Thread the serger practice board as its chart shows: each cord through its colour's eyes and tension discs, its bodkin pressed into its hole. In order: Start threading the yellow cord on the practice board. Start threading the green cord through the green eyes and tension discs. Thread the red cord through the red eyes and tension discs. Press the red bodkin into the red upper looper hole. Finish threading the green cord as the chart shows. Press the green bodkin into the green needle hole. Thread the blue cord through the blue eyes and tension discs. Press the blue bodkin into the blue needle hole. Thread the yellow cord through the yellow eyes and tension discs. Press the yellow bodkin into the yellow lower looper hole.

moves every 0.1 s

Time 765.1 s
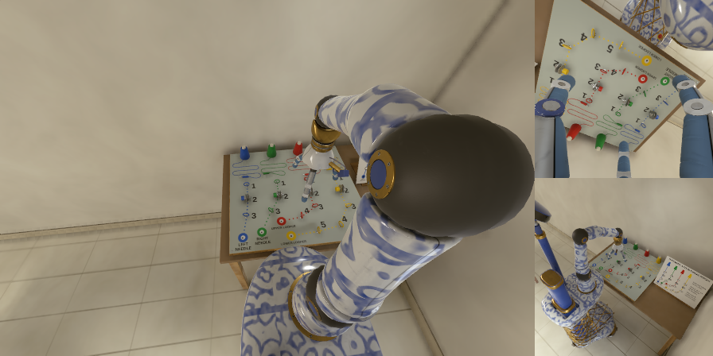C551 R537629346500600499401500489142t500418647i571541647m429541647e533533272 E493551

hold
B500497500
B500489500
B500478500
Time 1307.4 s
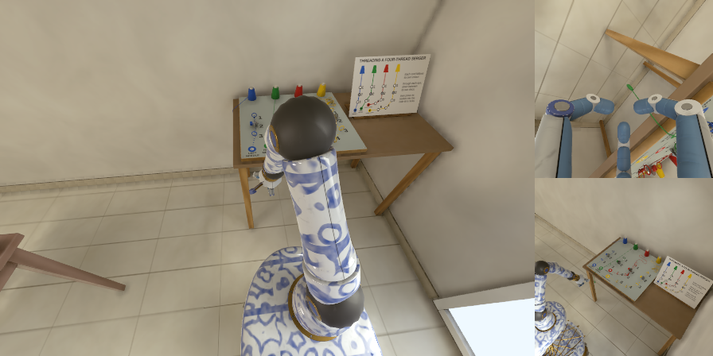C551 R502672377494589546482454587031t500477633i520512633m480512632e512547306 E494551

hold
R501505499505501505500t500503500i498499500m502499500
R501509498510503511500t500502499i498499499
R501511498511503513500t500504498i495497497m504498498
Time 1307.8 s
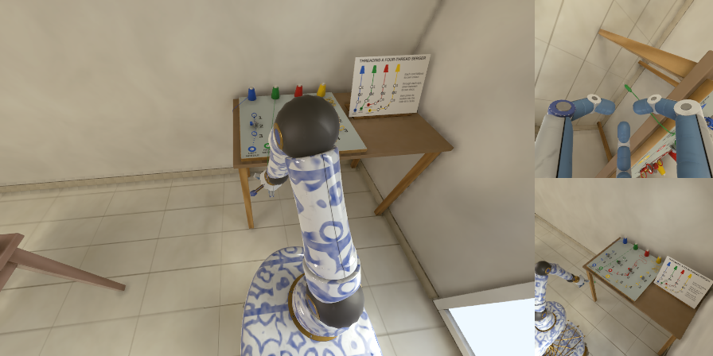C551 R502674377488584553488446583028t500479633i519511633m481511632e515548309 E494551

R501512498511502513500t500499500i499500500m501500500
R501512499511503514500t500501500i498499499m502499499
R500512499511503514500t500500501i501500501m500500501
R500512500511502514500t500501500i499499500m501499500
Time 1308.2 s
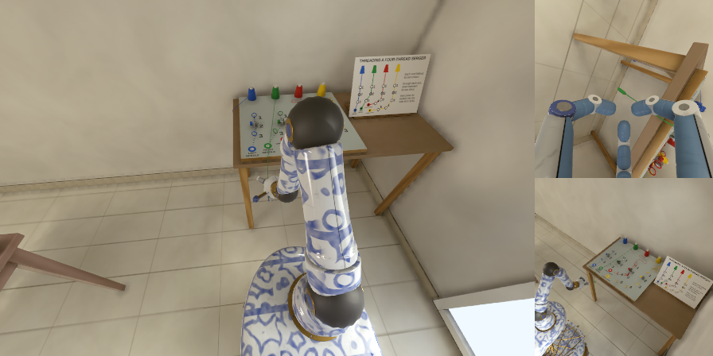C551 R501678377476571566503433574024t500480632i517510631m483510632e520555319 E494551

R500513501512502514500i500500501m500500501
R499513501512503514500i500500501
R499513502512503513500
R499513502511502513500
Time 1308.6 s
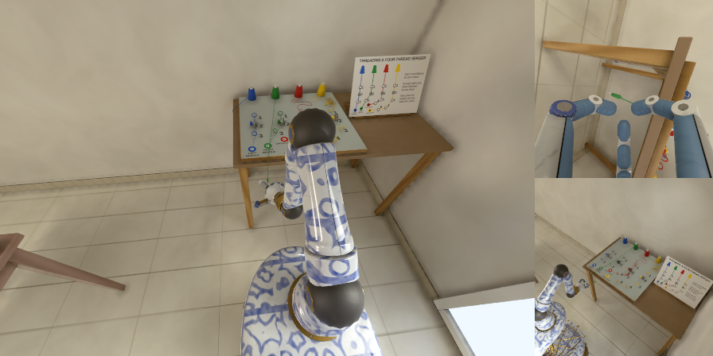C551 R500683378466553578520423561024t500480632i517510632m483510632e523569332 E494551

R499513503511502514500
R499513504512503514500t500500501
R499512504512503513500
R499512504512502513500
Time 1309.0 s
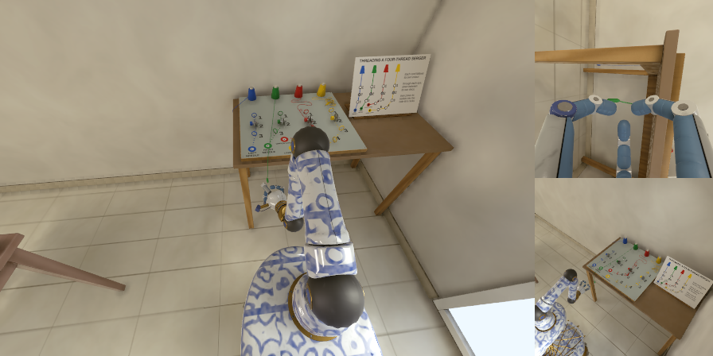C551 R500688380461532586538420547024t500480633i517510633m483510632e527589342 E494551

R498512504512502513500
R498512505511503514500e503548510
R498511506511503514500
R498510506512503513500
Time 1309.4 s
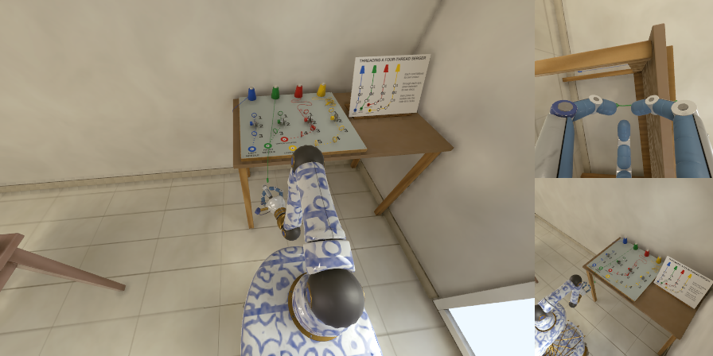C551 R499692383461509591556423532024t500480633i517510633m483510632e529609347 E494551

R498510506511503513500
R498509506511503513500
R498508507511503513500e510541497
R497508508511503513500e516540495
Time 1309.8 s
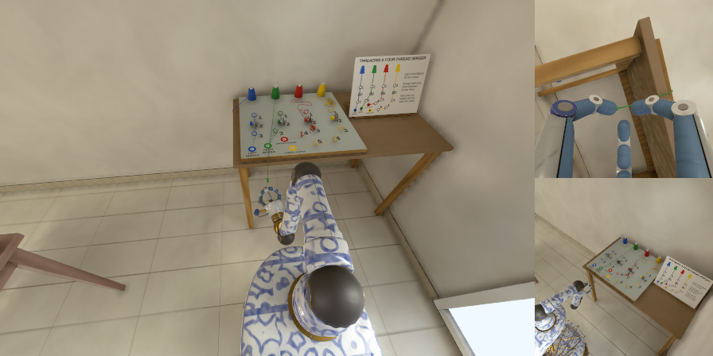C551 R498696386465486593572432516024t500480633i517510633m483510632e532627347 E494551

R498507508511503513500e523540492
R498505508511502512500e525541489
R499504509511502512500e520539487
R499504510511502513500e513539485
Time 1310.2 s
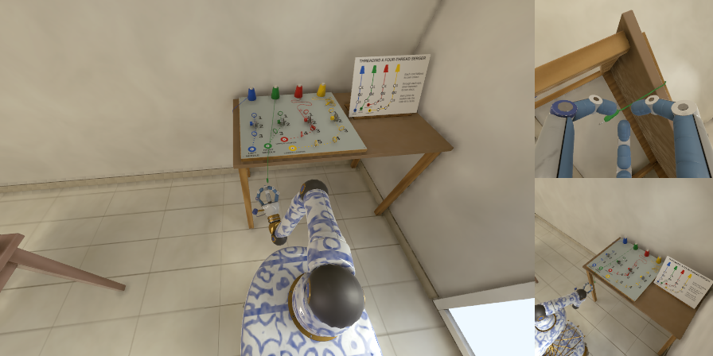C551 R497698390475464590584446502024t500480633i517510633m483510632e541645342 E494551

R499503509510502512500e507534485
R499501505506501507500
hold
hold
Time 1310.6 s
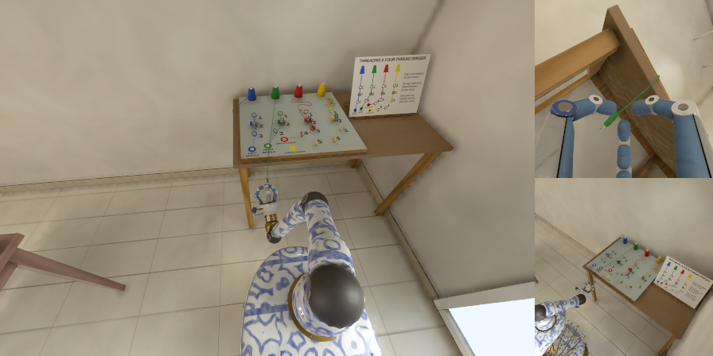C551 R497698392482452586590456495024t500480633i517510633m483510632e543654338 E494551

hold
hold
hold
hold
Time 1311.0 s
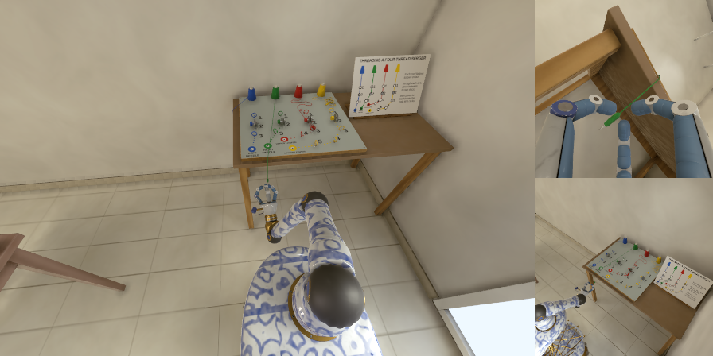C551 R497698392481453586590456495024t500480633i517510633m483510632e543654338 E494551

hold
hold
hold
hold
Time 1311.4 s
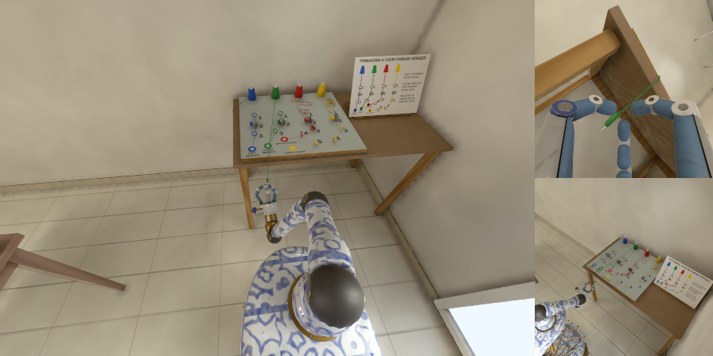C551 R496698392481453586590456496024t500480633i517510633m483510632e543654338 E494551

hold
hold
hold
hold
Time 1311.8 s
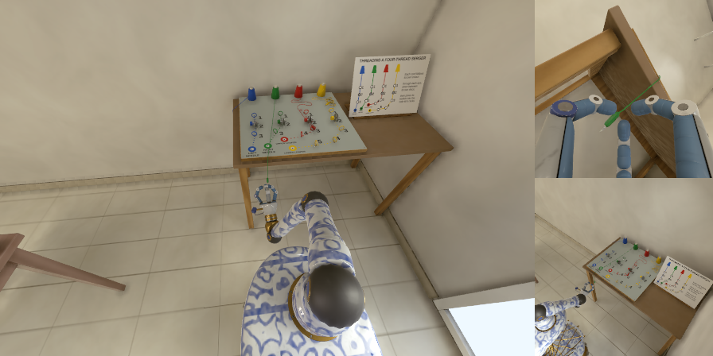C551 R496698392481453586590456496024t500480633i517510633m483510632e543654338 E494551

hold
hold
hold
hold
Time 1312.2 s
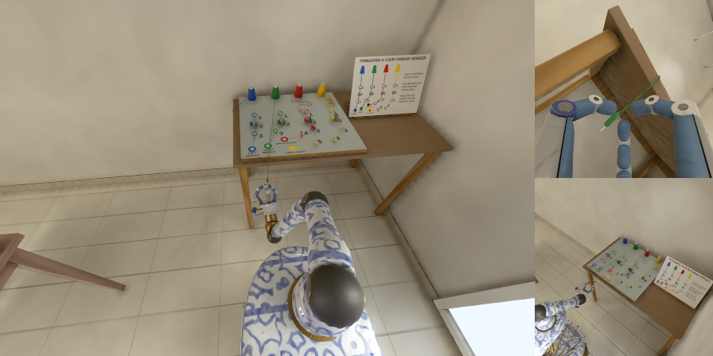C551 R496698392481453586590456496024t500480633i517510633m483510632e543654338 E494551

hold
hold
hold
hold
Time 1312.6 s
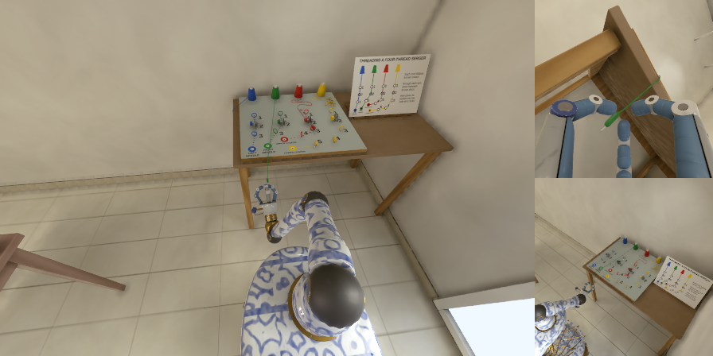C551 R496698392481453586590456496024t500480633i517510633m483510632e543654338 E494551

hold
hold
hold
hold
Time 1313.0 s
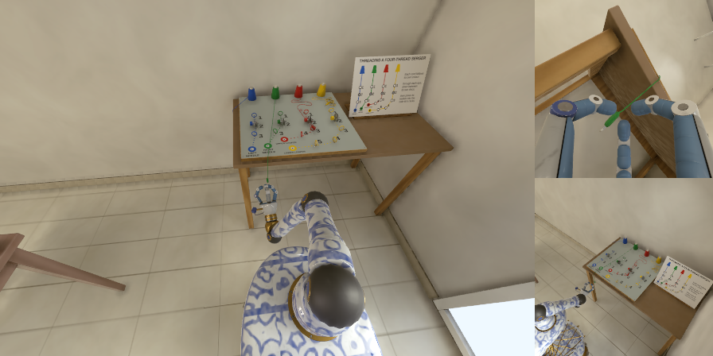C551 R496698392481453586590456496024t500480633i517510633m483510632e543654338 E494551

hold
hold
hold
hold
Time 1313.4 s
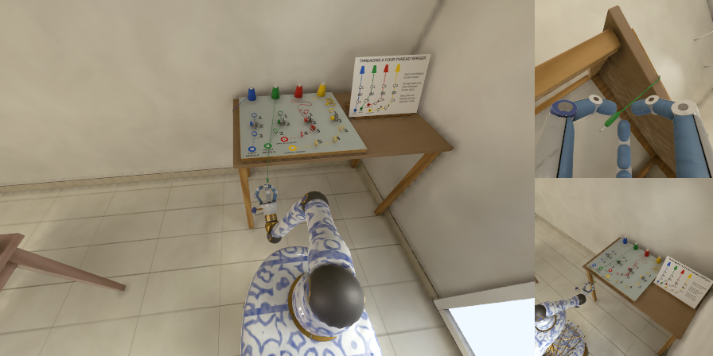C551 R496698392481453586590456496024t500480633i517510633m483510632e543654338 E494551

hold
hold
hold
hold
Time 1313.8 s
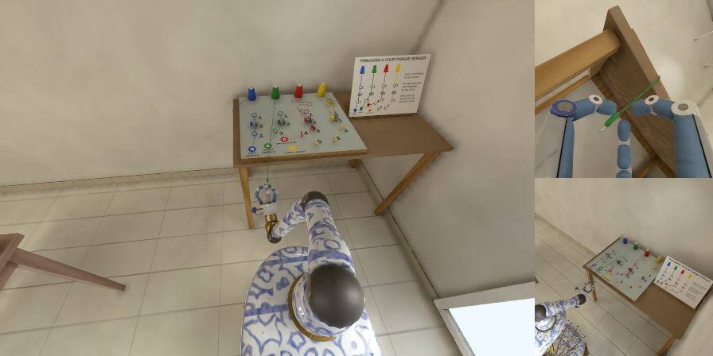C551 R496698392481453586590456496024t500480633i517510633m483510632e543654338 E494551

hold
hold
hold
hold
